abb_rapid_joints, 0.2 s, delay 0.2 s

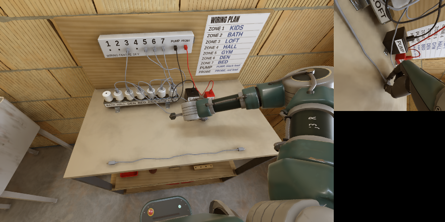R joints 91 47 -125 114 37 -91 88, 485 -272 15, -16 -51 -84, 96 -29 0, 1, tips 15 35 124, 16 59 126, 6 44 71, -10 40 63, -21 39 57. Torso joints 744. Base. Head -9 52. Camera 128 -15 578, 60 -9 -79, -15 -99 0
MoveAbsJ [91.0,46.8,-124.7,114.4,37.4,-90.7,87.9], vmax, fine, tool0;
g_MoveTo 1.0;
Set_thumb [15.0,35.3,124.2];
Set_index [15.6,58.7,125.9];
Set_middle [6.4,44.1,71.4];
Set_ring [-9.7,39.8,63.3];
Set_little [-20.9,38.9,56.9];
Set_torso [744.3];
Set_base [0.0,0.0,0.0];
Set_head [-8.7,52.1];

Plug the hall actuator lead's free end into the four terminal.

MoveAbsJ [99.6,50.1,-121.8,121.7,42.6,-94.3,81.3], vmax, fine, tool0;
g_MoveTo 0.0;
Set_thumb [16.0,42.6,122.1];
Set_index [17.7,49.5,122.8];
Set_middle [6.4,44.2,66.6];
Set_ring [-9.7,40.0,59.6];
Set_little [-20.9,39.8,53.3];
Set_base [0.0,-0.1,0.0];
Set_head [-8.8,52.1];
